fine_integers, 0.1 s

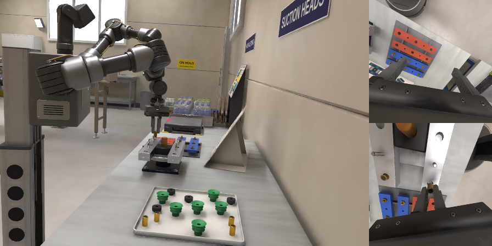R 449 91 137, 0 0 -100, -99 -16 0, 15. L 463 434 325, 0 0 -100, 0 100 0, 110. Base. Camera 328 -1397 450, 17 97 -18, 98 -16 7
44859,9141,13717,23936,-20323,-79,1456,46275,43356,32457,-3,-31412,12,11000,0,0,0

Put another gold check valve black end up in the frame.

44942,9091,13414,23958,-20348,-75,0,46247,43263,32506,-3,-31414,5,11000,3,1,-2
